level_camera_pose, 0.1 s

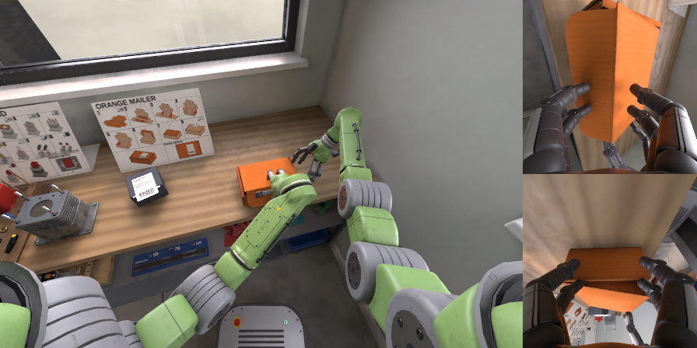R 163 637 520, -49 86 -12, 23 0 -97, 84, tips 18 -50 147, 18 50 147, -18 51 146, -18 -50 146. L 51 614 420, -14 79 60, -18 -61 77, 57, tips 19 36 147, 18 -37 147, -18 -37 147, -18 36 147. Base. Head 0 52. Camera 1566, 0 79 62, 100 0 0
R541659380451586488523500403084t500500500i500500500m500500500r500500500 L513654355486579560482439577057t500500500i500500500m500500500r500500500 B500500500 E500500

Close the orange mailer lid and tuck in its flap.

R540661380451587488523500403084m500497502r500499500 L512650358486579560482439577056t500501500i500501500m500501499
